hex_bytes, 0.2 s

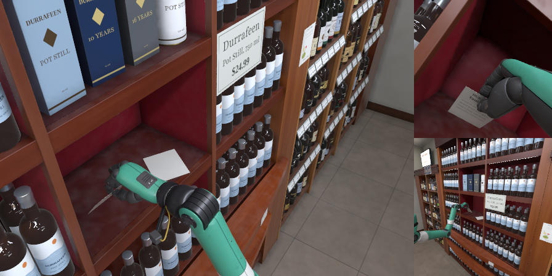R -245 693 674, -59 69 42, -56 -72 40, 0, tips 22 48 153, 30 64 154, 6 64 154. Camera 2168, -1 62 79, 100 1 0

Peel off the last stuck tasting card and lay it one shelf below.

7F87318FD81A7EF816FFF800800800800800800800800800
